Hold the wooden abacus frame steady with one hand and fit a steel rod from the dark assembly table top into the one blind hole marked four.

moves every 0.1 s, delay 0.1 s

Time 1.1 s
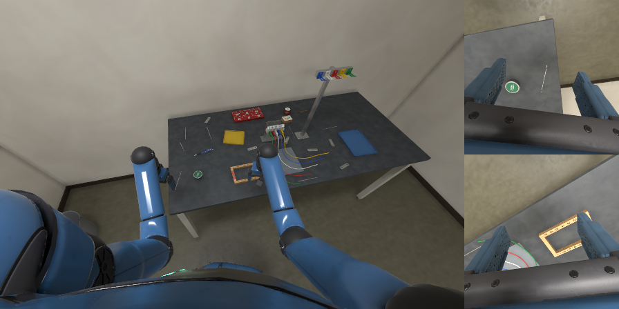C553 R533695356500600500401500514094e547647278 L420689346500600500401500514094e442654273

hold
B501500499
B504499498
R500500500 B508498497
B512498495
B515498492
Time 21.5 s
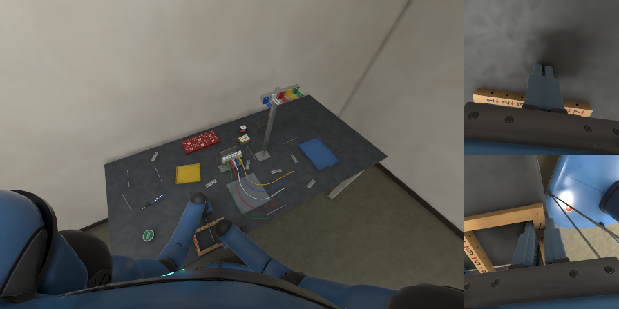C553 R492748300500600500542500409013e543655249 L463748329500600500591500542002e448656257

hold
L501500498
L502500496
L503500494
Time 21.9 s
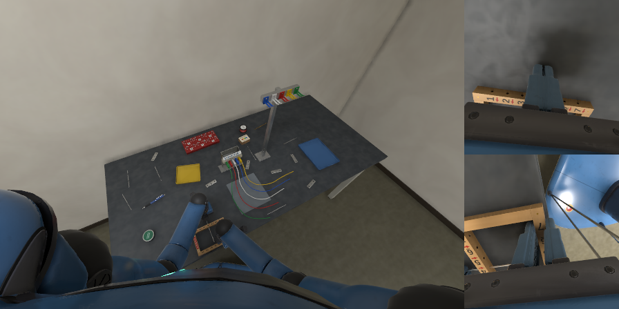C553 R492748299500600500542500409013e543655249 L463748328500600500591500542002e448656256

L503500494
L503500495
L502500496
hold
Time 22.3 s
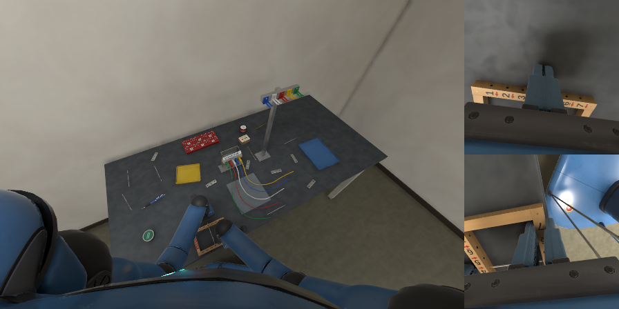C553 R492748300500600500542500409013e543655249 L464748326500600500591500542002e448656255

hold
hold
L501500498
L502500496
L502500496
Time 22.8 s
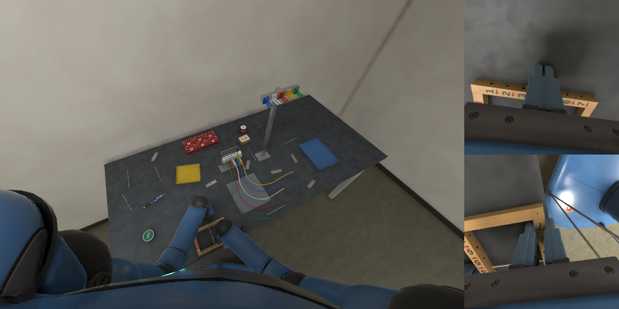C553 R492748300500600500542500409013e543655249 L464748325500600500591500542002e448656254

L502500496
L502500496
L501500497
L501500497500500500500
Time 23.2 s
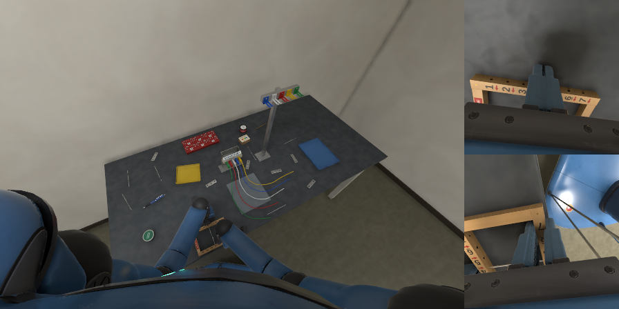C553 R492748299500600500542500409013e544655249 L465748323500600501591500542002e447656252

hold
hold
hold
L501500498500500500522
hold
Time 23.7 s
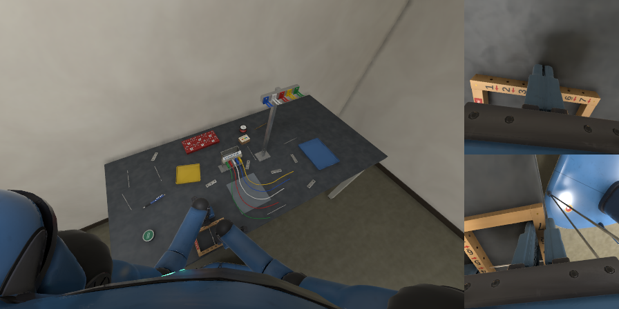C553 R492748299500600500542500409013e544655249 L465748323500600501591500542002e447656252

hold
hold
hold
hold
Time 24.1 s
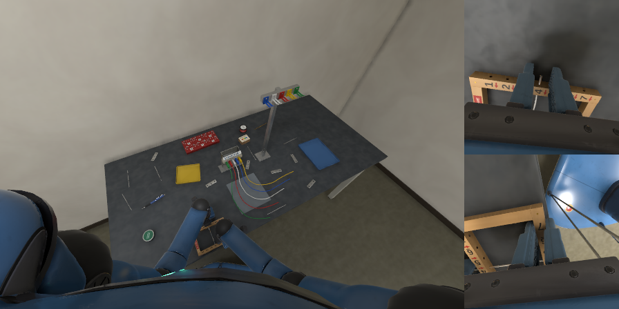C553 R492748300500600500542500409013e543655249 L466748322500600501591500542024e447656251

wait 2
R500500500500500500536 L499489502
L497476504
L492468505
L487465507
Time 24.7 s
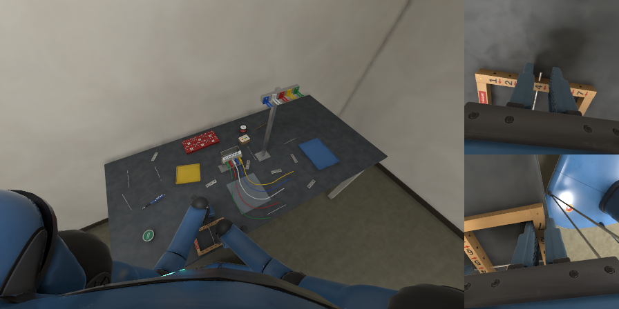C553 R492748300500600500542500409021e543655249 L465743323500600501591500542024e447656250

L481469507
L479477506
L482484505
R500497500 L487489504
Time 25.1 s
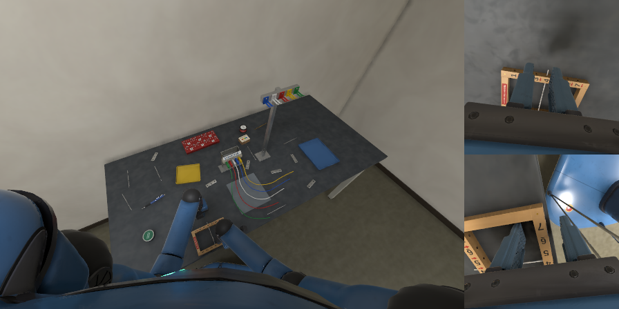C553 R492748300500600500542500409049e543655249 L458730326500600501591499542024e447656248

R501482500 L493494503
R503466499
R510459498
R519461497
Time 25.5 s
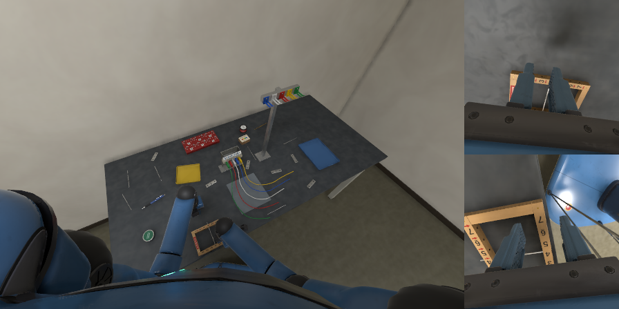C553 R492740299500600500542500409049e546656246 L454727327500600501591499542024e447656248

R522471497
R520483497
R512492499
hold
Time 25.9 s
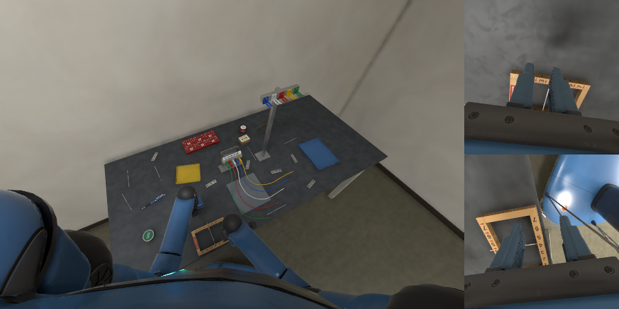C553 R499728299500600500542500409049e553656240 L454727328500600501591500542024e447656248

hold
R500500500
hold
hold
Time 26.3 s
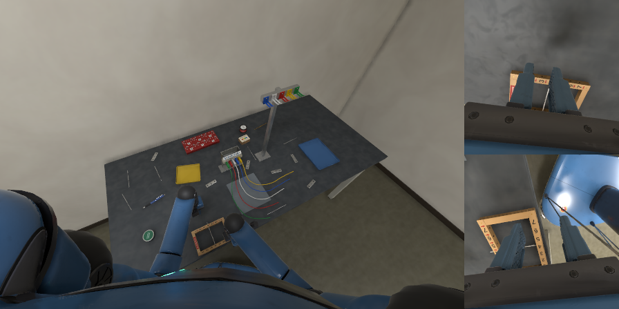C553 R502727298500600500542500409049e554656239 L454727327500600501591500542024e447656248

hold
hold
hold
hold
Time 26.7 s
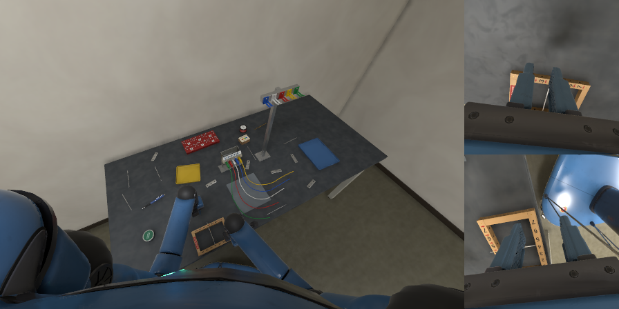C553 R501727298500600500542500409049e554656239 L454727327500600501591500542024e447656248

hold
hold
hold
hold
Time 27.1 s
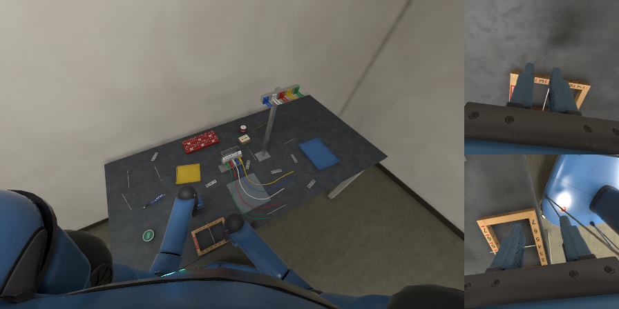C553 R501727298500600500542500409049e554656239 L454727327500600501591500542024e447656248

done
